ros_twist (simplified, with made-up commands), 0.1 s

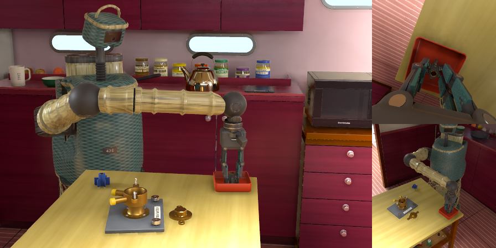R 701 329 55, 1 0 -100, -27 -96 0, 34. Base. Camera 2112 -328 610, -92 32 -24, 33 94 0

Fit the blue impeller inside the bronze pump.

twist: {linear: {x: 0.000, y: 0.000, z: 0.012}, angular: {x: 0.00, y: 0.00, z: 0.00}}
gripper: {position: 0.034}
cmd_vel: {linear: {x: 0.000, y: 0.000}, angular: {z: 0.00}}
